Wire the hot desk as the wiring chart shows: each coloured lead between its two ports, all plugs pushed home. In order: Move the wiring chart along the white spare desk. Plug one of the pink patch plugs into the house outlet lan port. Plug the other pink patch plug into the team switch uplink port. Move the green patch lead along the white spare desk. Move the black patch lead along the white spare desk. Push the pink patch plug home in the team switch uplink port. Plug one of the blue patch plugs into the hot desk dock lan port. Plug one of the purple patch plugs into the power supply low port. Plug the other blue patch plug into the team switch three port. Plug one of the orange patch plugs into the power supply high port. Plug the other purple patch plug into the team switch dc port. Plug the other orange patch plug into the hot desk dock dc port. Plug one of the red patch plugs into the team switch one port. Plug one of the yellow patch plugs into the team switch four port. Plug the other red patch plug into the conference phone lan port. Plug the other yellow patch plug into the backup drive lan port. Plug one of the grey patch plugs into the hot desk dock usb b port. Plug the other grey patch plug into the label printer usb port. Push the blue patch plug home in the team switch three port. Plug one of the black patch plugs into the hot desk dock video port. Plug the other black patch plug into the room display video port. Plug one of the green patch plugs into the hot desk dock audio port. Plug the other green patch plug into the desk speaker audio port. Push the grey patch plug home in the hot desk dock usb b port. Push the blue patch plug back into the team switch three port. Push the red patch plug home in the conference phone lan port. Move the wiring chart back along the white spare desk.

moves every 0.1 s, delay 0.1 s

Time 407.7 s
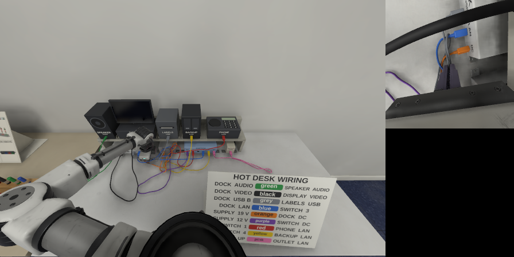C543 R437661356483598512499487599004e414577269 E500543

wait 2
R495498499500500501500
R491496498
R488495498500500501500
R487496498500499502500
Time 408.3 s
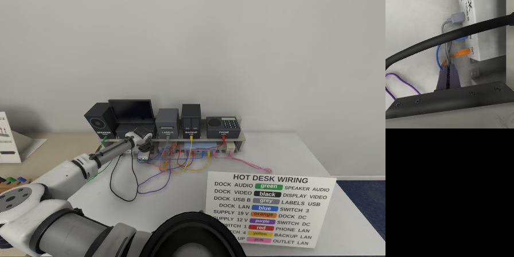C543 R435660356482598513499487599004e414577268 E500543

R487496498
R487496498
R487496498500500502500
R487496497
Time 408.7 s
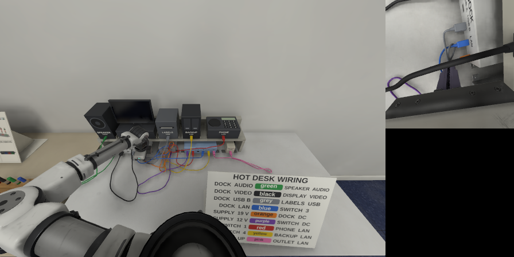C543 R431658355481597512499487599004e413575265 E500543

R490497498
hold
hold
R497500500
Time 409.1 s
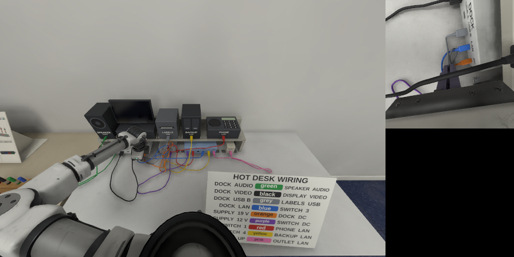C543 R429658354480597512499487599004e413575264 E500543

hold
hold
hold
hold
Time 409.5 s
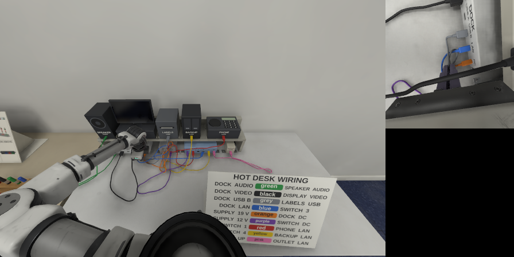C543 R428658354480597512499487599004e413575264 E500543

R504501501
R508502502500500499500
R509503502
R508502502500500499511
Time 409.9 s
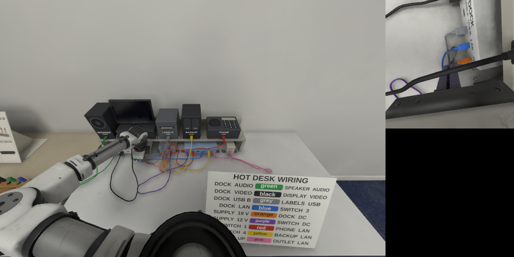C543 R430658355480597512499487599004e414575265 E500543

R506501501
hold
hold
hold
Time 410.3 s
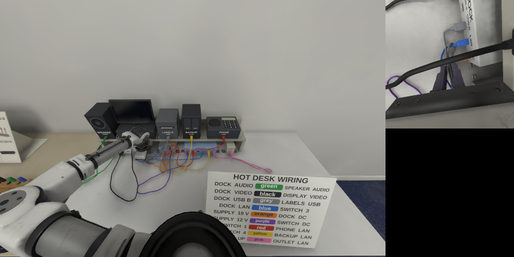C543 R432659355481597512499487599015e414576266 E500543

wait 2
R501489498e500490498
R503476497500499499500
R507464496499494498500
R511460495498489496500
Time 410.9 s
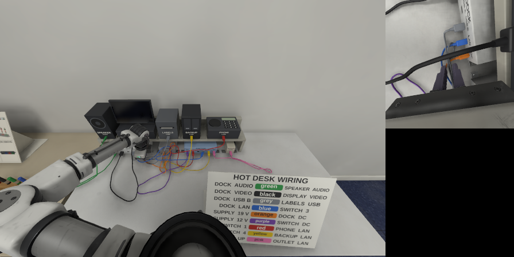C543 R433654354481597512498487599015e414573265 E500543

R514461495497484494500e503481503
R515466495497479492500e503484504
R515470497498475490500e502491503
R514475498499472489500e501495500
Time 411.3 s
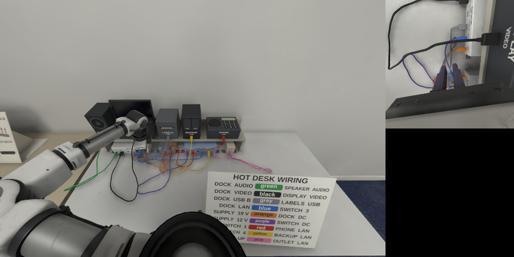C543 R438638352487599506476491597015e415566265 E500543

R512479498501469489500e500496496
R510482498502468490500e499496492
R509484499503469491500
R508486499504472492500
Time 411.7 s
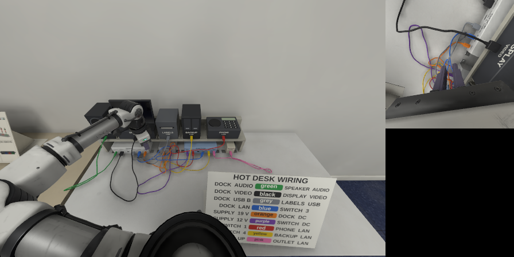C543 R443629351500600504436497577015e415563263 E500543

R506490499504478493500
R504493499503485495500
R502497500501492498500
hold
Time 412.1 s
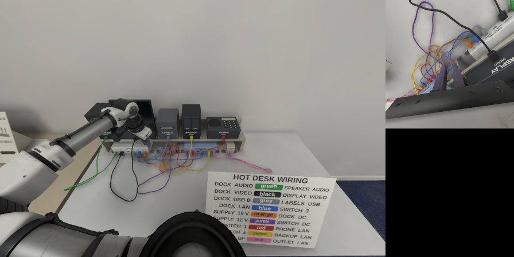C543 R446624351507599511413501550015e414564259 E500543

hold
hold
R512500500501497500515e501495502
R526500500501493499500e502493505
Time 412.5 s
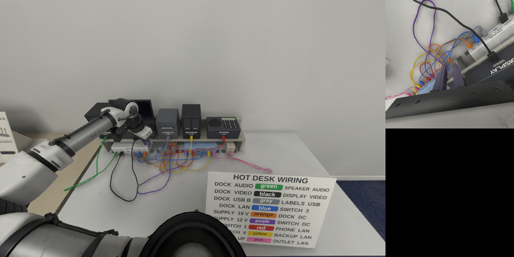C543 R446624351507599510413501549015e414564259 E500543

R539499500502489499500e504491511
R547499500502486499500e505491516
R551499500502485499500e506490520
R552500500502485499500e509488525
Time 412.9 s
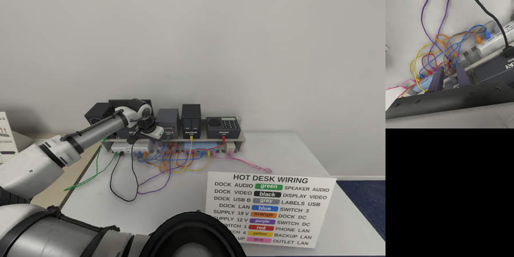C543 R461623351506599514407500536030e415560263 E500543

R553500502502486499500
R553500504502487499500
R553501507502489499500
R553501509503491499500e522491542
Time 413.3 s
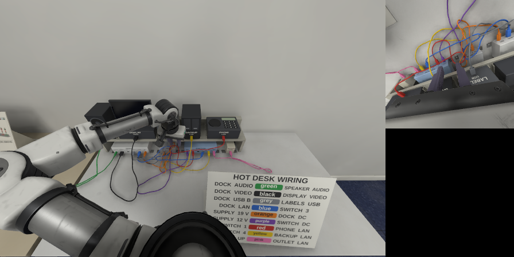C543 R486623353502598518401500513030e422555281 E500543

R553502511503492499500e527490544
R552504512502493500500
R546513516502494500500
R537525520502496500500
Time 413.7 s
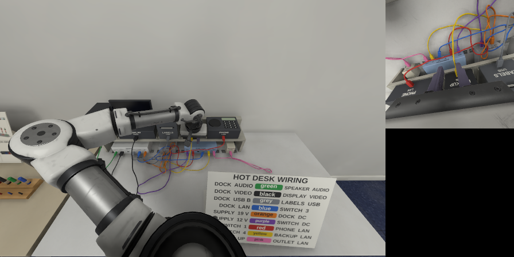C543 R505624357500598522400499503030e430553295 E500543

R525537520501498499500e522519532
R514545517e516523524
R505547510e508525515
R500544504e503526509
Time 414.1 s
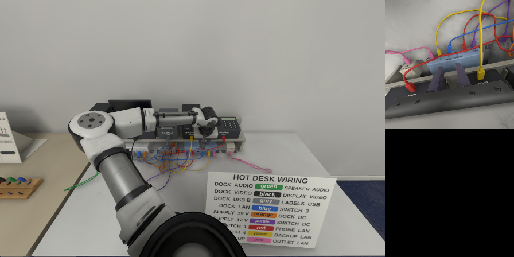C543 R517639365499597523400499499030e440560309 E500543

R498534501500500500500e501519505
R498522500
R499511499
hold
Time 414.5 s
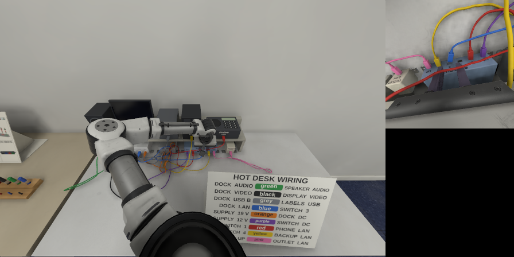C543 R517653366499597523400499499030e441568312 E500543

hold
hold
R499505499500505500500
R498512498500510500500
